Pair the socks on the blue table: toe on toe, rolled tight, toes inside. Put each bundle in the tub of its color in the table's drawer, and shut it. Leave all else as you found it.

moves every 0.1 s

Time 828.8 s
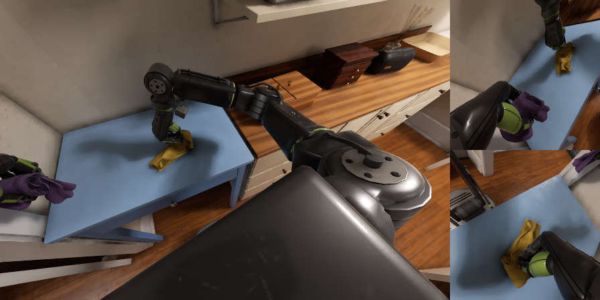C557 R460613333532590530434544439000t515539625i521552626m504550626r487547622l472549609e530576338 L397583278500600500498500400015t515472624i521442626m504441625r488447622l472446609e380575192

R488521479511483489500
R490523480511484490500
R495515488507489494500
R499505496502496499500
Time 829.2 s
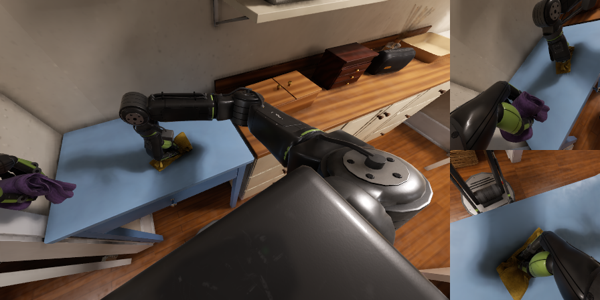C557 R456620326536579551456562435000t515539625i521552626m504550626r487547622l472549609e519576334 L397583278500600500498500400015t515472624i521442626m504441625r488447622l472446609e380575192

hold
hold
hold
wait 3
R500501499
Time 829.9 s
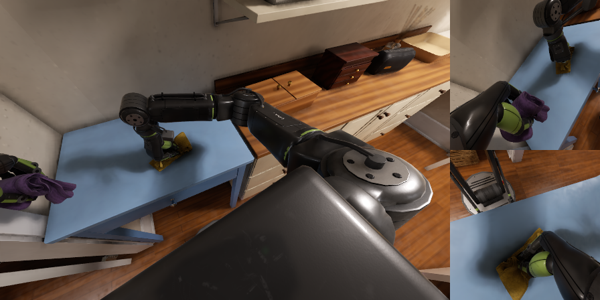C557 R455620326535579551456561434000t515539625i521552626m504550626r487547622l472549609e519576334 L397583278500600500498500400015t515472624i521442626m504441625r488447622l472446609e380575192

R500500498t501511496i500495498m500499499r500503500l499504500
R500499497t500499499i500508501m499509500r500511500l498512501
R499497497499500501500t500489499i500514500m500513500r500521502l499518501e500494502
R498495496496500503500t500487499i500517500m500516500r500514500l501517500e502491504
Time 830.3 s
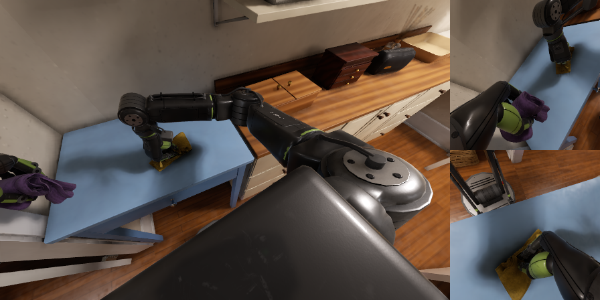C557 R455619325534579550456561434006t515536625i521557627m504558625r487558622l471560610e518575334 L397583278500600500498500400015t515472624i521442626m504441625r488447622l472446609e380575192

R498492496493500505500m500511500r501508499l501510499e506492505
R499487497489500507500i500506499r501504498l501505499e512496506
R502483501485500510500t500499500
R507483508481501514500r500503500
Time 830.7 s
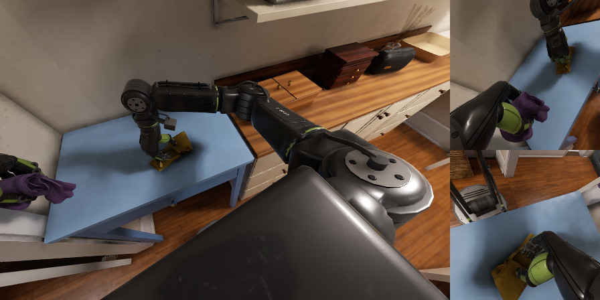C557 R454614324525590536450544425029t515525624i521568626m504568626r488568621l472570609e523573337 L397583278500600500498500400015t515472624i521442626m504441625r488447622l472446609e380575192

R513484516478501516500
R518488525476500517500
R522493531475500517500
R524497534474500517500
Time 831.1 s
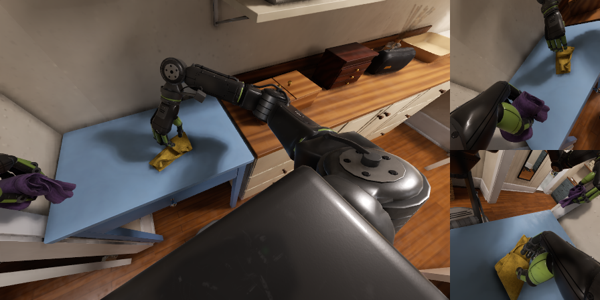C557 R459608332501600501444502417028t515526624i521568626m504569626r488569621l472571609e540579338 L397583278500600500498500400015t515472624i521442626m504441625r488447622l472446609e380575192

R524500533476500516500
R515502520486500510500
R505502506
R500501499500500500500
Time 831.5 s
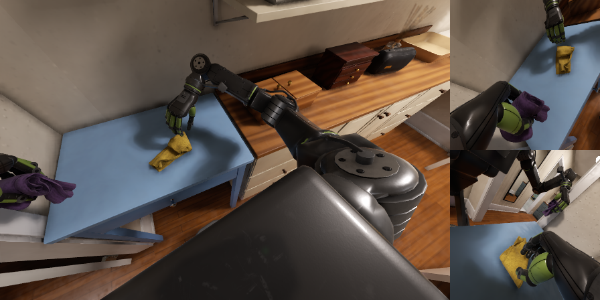C557 R465608340485596478446474420028t515525624i521568626m504568626r488569621l472571609e545582337 L397582277500600500498500400015t515472624i521442626m504441625r488447622l472446609e380575192

hold
R501501499
hold
hold
R501500498
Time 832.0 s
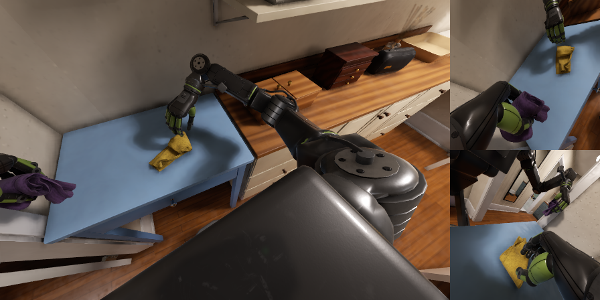C557 R465608340486597479446474420028t515525624i521568626m504568626r488569621l472571609e545582337 L397583278500600500498500400015t515472624i521442626m504441625r488447622l472446609e380575192

hold
R501501499
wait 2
R502507500493509506500t500493500i500507500m500507500r500507500l500507500
R503513500488518511500
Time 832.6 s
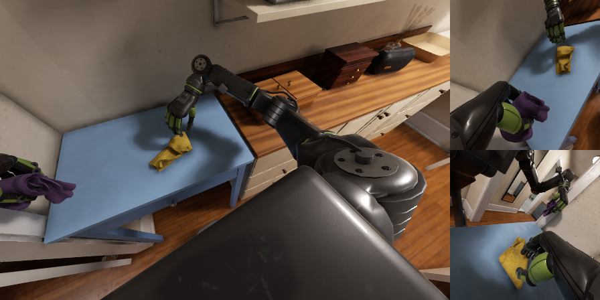C557 R465609340481595475443469424031t515524624i521570626m504570626r488570622l472572609e548585336 L397583278500600500498500400015t515472624i521442626m504441625r488447622l472446609e380575192

R504517500488518511500
R503518499491514509500
R500522498494509505500
R499523498497504502500
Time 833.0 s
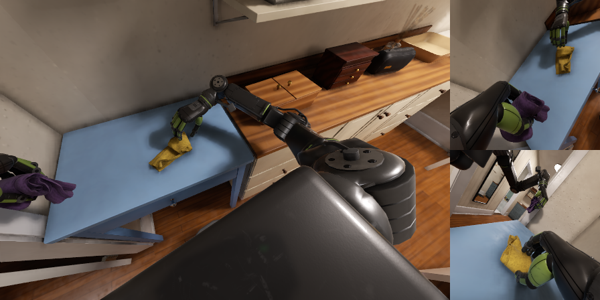C557 R465616339463587468433451444042t515519624i521575626m504575626r488576621l472577609e557594330 L397582278500600500498500400015t515472624i521442626m504441625r488447622l472446609e380575192

R499515498499501501500
hold
R501501499
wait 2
R500502499t500505500i500494500m500494500r500495500l500495500
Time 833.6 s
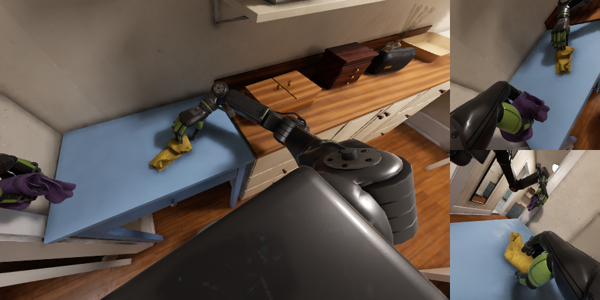C557 R464620339462587468433450445042t515519624i521575626m504575626r488576621l472577609e557596329 L397583278500600500498500400015t515472624i521442626m504441625r488447622l472446609e380575192

hold
R500502499t500505500i500494500m500494500r500495500l500495500
R500503499t500504500i500494500m500494500r500495500l500495500
R500503498t500504500i500494500m500494500r500495500l500495500e502498501
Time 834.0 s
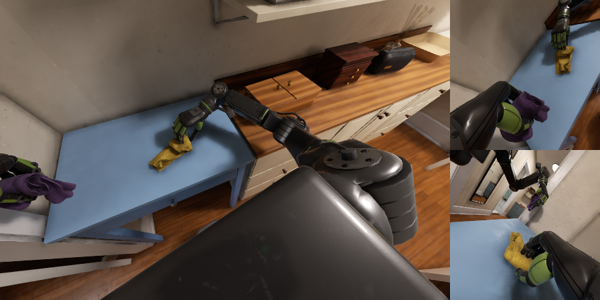C557 R464620339462587468433450445029t515524624i521568626m504568626r488570621l472571609e557596328 L397583278500600500498500400015t515472624i521442626m504441625r488447622l472446609e380575192

R500502498t500504500i500494500m500494500r500495500l500495500
R500502499t500504500i500494500m500494500r500495500l500495500
Rt500504500i500494500m500494500r500495500l500495500
R500503499t500505500i500493500m500494500r500495500l501494500
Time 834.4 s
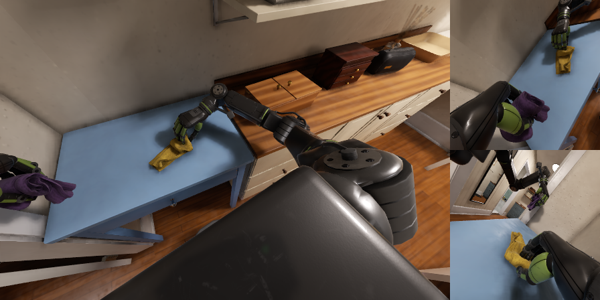C557 R464621338462587467433450445017t515529624i521561626m504561626r488563622l472565609e557596329 L397583278500600500498500400015t515472624i521442626m504441625r488447622l472446609e380575192

R499503499t500505500i500493499m500494499r500495500l501494500
Rt500505500i500492499m500493499r500495500l500494500
R500503499t500505500i500493499m500494499r500495500l500495500
R500503498t500506500i500493500m500494500r500495500l500495500
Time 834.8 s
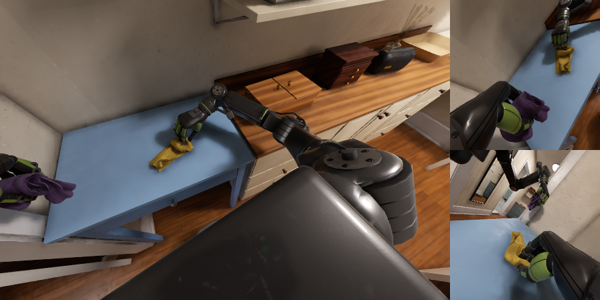C557 R463621338462587468433450445008t515532625i521555626m504555626r488557622l472557609e557596329 L397582278500600500498500400015t515472624i521442626m504441625r488447622l472446609e380575192

R500504498t500503499i500493498m500493499r500495500l500494500
R499504498t500502499i500492498m501492499r500495500l500494500
R499505497t501507498i499495498m501496498r500493500l500495500
Rt501513497i499495498m501496497
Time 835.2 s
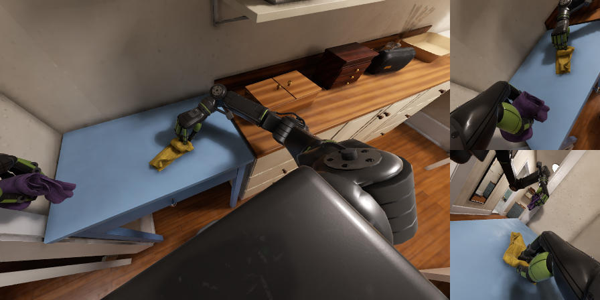C557 R463621338462587468433450445006t515530625i522551626m504552627r488551622l472550610e557596329 L397582278500600500498500400015t515472624i521442626m504441625r488447622l472446609e380575192

R500504498501500499500t501518496i499492497m500496497
R497497496506499493500t501518495
R494489495512497486500
R493484494515496483500i498490496
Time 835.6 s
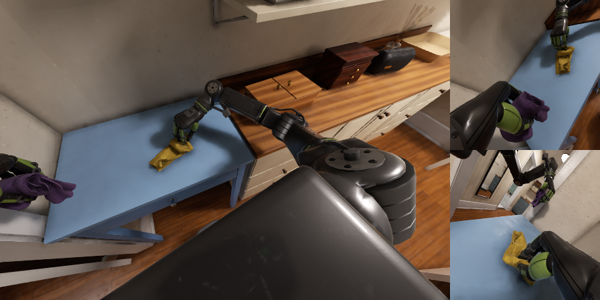C557 R462619337472593476430463439005t515533625i522552626m503553626r488548622l472549609e555592331 L397582278500600500498500400015t515472624i521442626m504441625r488447622l472446609e380575192

R492483493516496483500
R490485490516495483500
R487488487515495484500
R483491484516494484500
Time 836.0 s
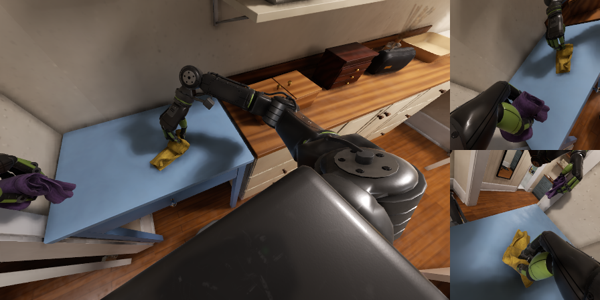C557 R458613334498600498429498429005t515533625i521552626m503553626r488548622l472549609e544582337 L397583278500600500498500400015t515472624i521442626m504441625r488447622l472446609e380575192

R481493482516493484500
R482497480516493485500
R483503478517493486500
R485508476517493487500
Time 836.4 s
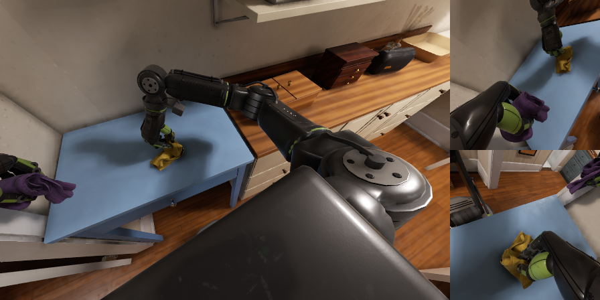C557 R451612327521595525440532426005t515533625i521552626m503553626r488548622l472549609e526574337 L397583278500600500498500400015t515472624i521442626m504441625r488447622l472446609e380575192

R486513476517492488500
R487519476516491488500
R489522478514492490500
R494515487509495495500
